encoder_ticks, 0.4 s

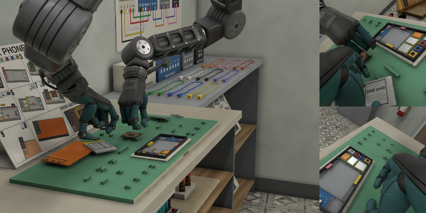R joints 4 35 -60 112 51 -58 -41, 192 -15 45, -15 -1 -99, -9 100 0, 12, tips 17 27 106, 17 66 107, 6 43 73, -10 40 65. L joints 17 47 -65 110 69 -55 -63, 255 97 48, -3 2 -100, 31 95 1, 31, tips 15 -15 110, 16 -78 109, 7 -43 74, -10 -40 66. Torso joints 533. Base. Camera -337 1139 419, 37 -90 -24, -93 -38 -1
2093,2451,1360,3325,2631,1392,1578,12,17,27,106,17,66,107,6,43,73,-10,40,65,2239,2581,1308,3299,2837,1419,1333,31,15,-15,110,16,-78,109,7,-43,74,-10,-40,66,533,0,0,2048

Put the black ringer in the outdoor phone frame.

2220,2444,1385,3205,2817,1299,1325,12,17,28,106,18,66,108,6,43,75,-10,40,66,2064,2649,1399,3402,2585,1596,1751,25,17,-19,107,16,-75,107,7,-43,74,-10,-40,65,533,0,0,2048
